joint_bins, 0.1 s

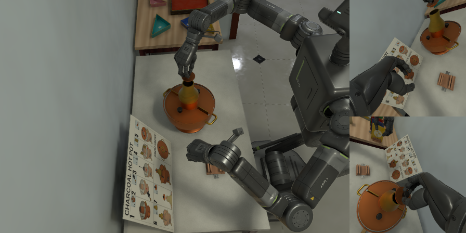R joints 101 48 -86 96 99 -64 -2, 517 -153 1086, 0 0 -100, 64 77 0, 13, tips 15 31 124, 24 60 125, 6 60 125, -10 43 56, -22 42 51. L joints 52 43 -23 103 73 -91 -3, 490 222 1030, -5 -8 -100, -75 67 -2, 33, tips 15 -23 125, 23 -70 125, 6 -70 125, -10 -41 66, -21 -39 60. Torso joints 305. Base. Camera 547 658 1932, 3 -57 -82, -100 3 -6

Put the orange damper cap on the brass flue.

127 128 128 128 127 129 128 0 128 128 128 128 128 128 128 128 128 128 128 128 128 128 128 128 128 128 128 128 128 128 87 128 128 128 128 128 128 128 128 128 128 128 128 128 128 128 128 128 128 128
